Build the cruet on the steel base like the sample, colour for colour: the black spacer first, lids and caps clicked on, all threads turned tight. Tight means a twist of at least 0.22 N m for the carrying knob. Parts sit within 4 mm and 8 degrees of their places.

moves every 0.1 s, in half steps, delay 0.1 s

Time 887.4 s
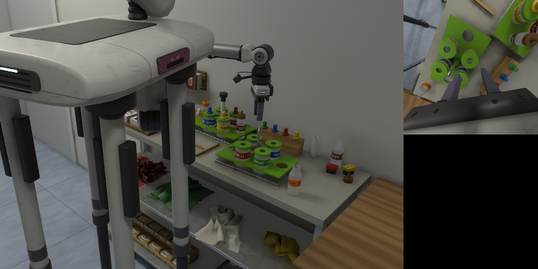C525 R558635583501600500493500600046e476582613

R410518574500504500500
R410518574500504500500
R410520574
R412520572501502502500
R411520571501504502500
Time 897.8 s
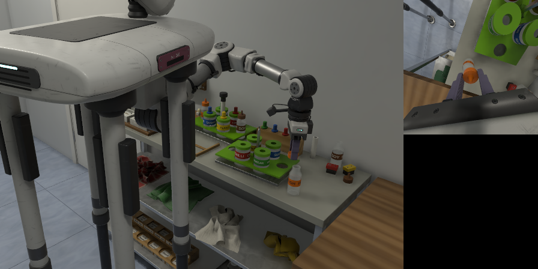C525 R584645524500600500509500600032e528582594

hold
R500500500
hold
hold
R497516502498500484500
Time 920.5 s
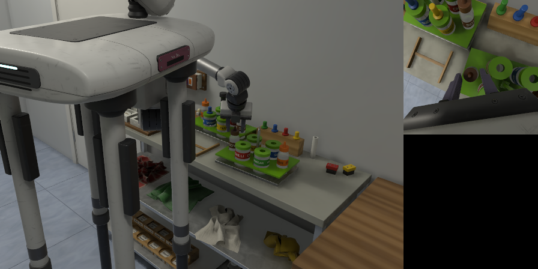C525 R540648583504591541600500491042e468581613

R569442515496506501500
R593472519493506500500
R610502522491508502500
R613520522491510502500
R613526522493510500500
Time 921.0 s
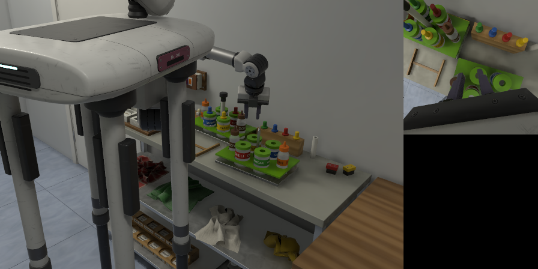C525 R558637586505593536599500486031e478578612

R614528524493510500500
R615528522493510500500
R613530522493510500500
R603530519493508500500
R587532519494508499500
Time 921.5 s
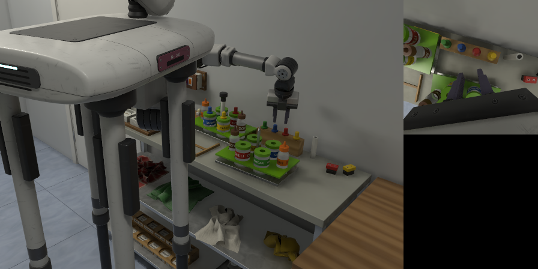C525 R586643592506596528598501478031e500585611

R567530515497506500500
R547526509497504500500
R526516505
hold
hold
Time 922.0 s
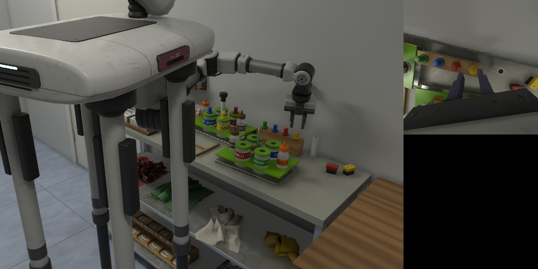C525 R601649596506597524597500474031e512591608

hold
hold
R502518499
R504536499e505524504
R503544498
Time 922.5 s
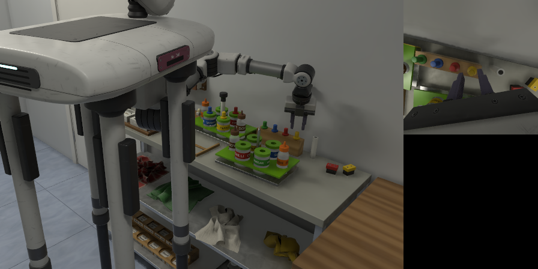C525 R601651596507597525597500474031e512592608

R502536499
R500520500
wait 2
R500500500500500500469
hold
R500502500
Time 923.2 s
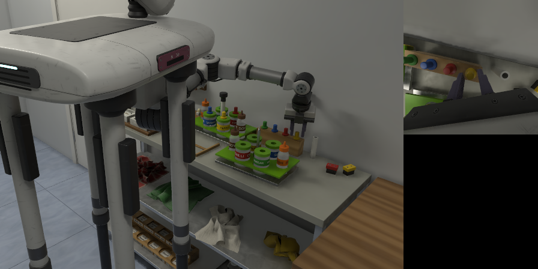C525 R602657596507597525597500474031e513596608

hold
hold
hold
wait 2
R500478500
R500454500
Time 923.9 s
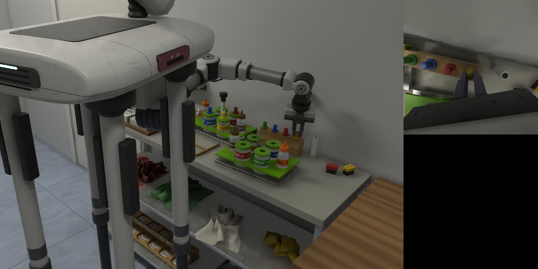C525 R602658596507597525597500474014e513596608

R500422500
R494410499
R468414492
R438434482
R410456471
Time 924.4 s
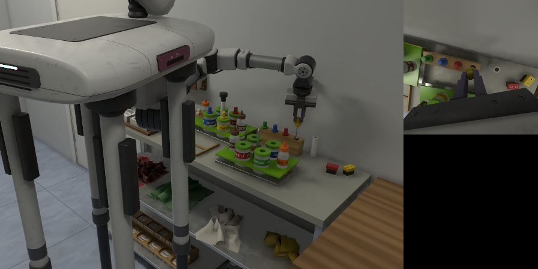C525 R600641595507597525597500474014e510587607

R394472467
R386480464
R386484464
R395488465e420492514
R407496471e430500511
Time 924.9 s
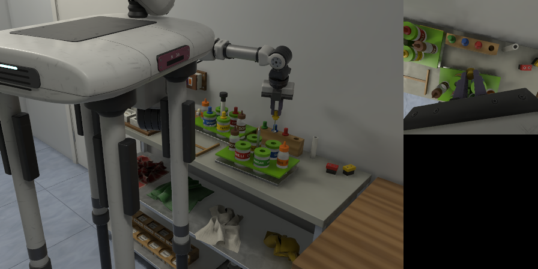C525 R575633587507597525597500474014e490581612

R427500478
R447502483
R470502490
hold
hold
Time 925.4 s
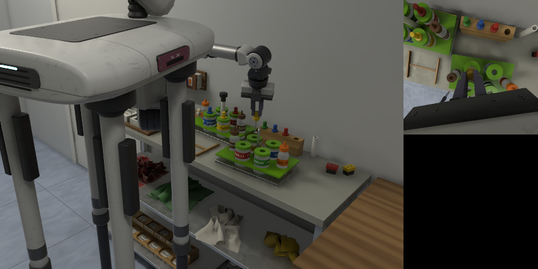C525 R558632581507597525597500474014e478580613

hold
R503516498
R506532498
R504544499
R500546500
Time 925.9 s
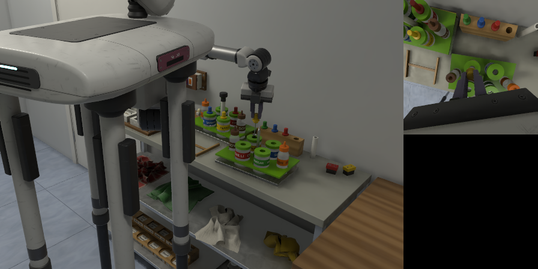C525 R559635581506597525597500474014e478581613

R500554500
R500562500
R502558499
R499544498500500500512
R499524498
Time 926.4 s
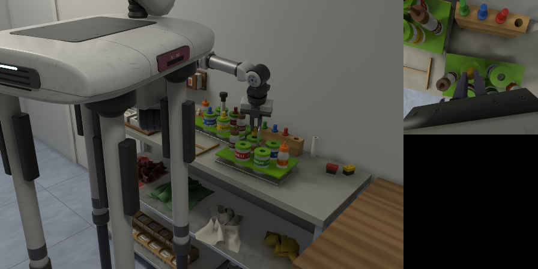C525 R559649581506597525597500474014e480587615

R500512500
hold
hold
R500498500
hold
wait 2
